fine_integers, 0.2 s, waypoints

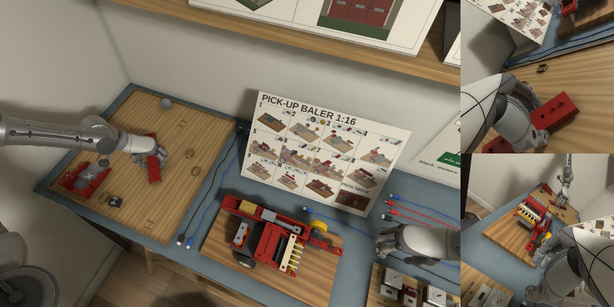R 632 -249 148, 0 1 -100, -23 97 1, 40, tips 14 23 134, 25 79 135, 6 79 135, -11 79 131. L 487 493 24, 0 0 -100, -78 62 0, 34, tips 15 -26 134, 26 -76 135, 7 -76 135, -11 -44 68. Base. Camera 274 -42 852, 42 35 -84, 61 -79 -2
63250,-24899,14841,3668,-31193,-95,3954,1402,2298,13425,2491,7865,13548,625,7878,13501,-1129,7948,13147,48746,49252,2379,13610,-28315,39,3366,1458,-2612,13374,2581,-7592,13520,706,-7604,13493,-1063,-4360,6822,0,0,0

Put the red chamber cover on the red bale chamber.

63263,-24883,14839,3669,-31196,-99,3974,1413,2284,13362,2478,7873,13488,624,7931,13501,-1127,7954,13144,48743,49246,2319,13608,-28308,27,1866,1950,-6866,11585,2343,-5313,12833,584,-5415,12615,-1063,-4360,6523,-2,0,0
